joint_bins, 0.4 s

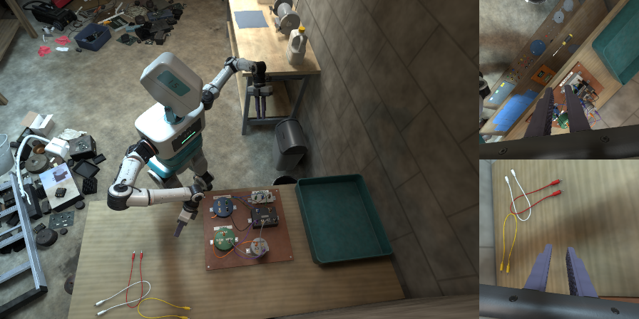R joints 130 42 -134 115 -85 97 36, 405 -363 159, -2 -57 -82, -39 76 -52, 26. L joints 75 102 -37 119 -58 87 122, 354 365 320, 45 -36 -82, 89 18 41, 20. Torso joints 375. Base. Camera 790 -489 1411, -28 44 -86, 79 62 6

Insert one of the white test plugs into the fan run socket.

123 190 126 129 82 144 195 51 128 127 129 128 128 129 128 40 127 128 128 128
